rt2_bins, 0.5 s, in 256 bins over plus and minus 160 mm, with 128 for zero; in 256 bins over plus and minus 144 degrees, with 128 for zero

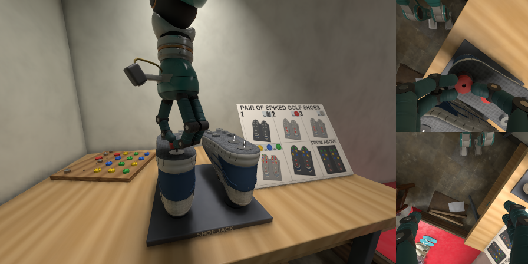R 412 -151 347, 0 0 -100, 1 100 0, 126, tips 0 -75 146, 12 74 147, -12 74 147. L 315 269 184, 0 0 -100, 1 100 0, 18, tips 0 21 130, 12 -14 132, -12 -13 131. Base. Head 46 11. Camera 171 67 258, 68 70 -19, 72 -70 0

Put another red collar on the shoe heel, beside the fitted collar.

0 128 128 128 128 128 128 0 128 128 128 128 128 128 128 128 128 128 128 120 128 128 128 250 128 128 128 128 128 128 128 128 128 128 128 128 128 128
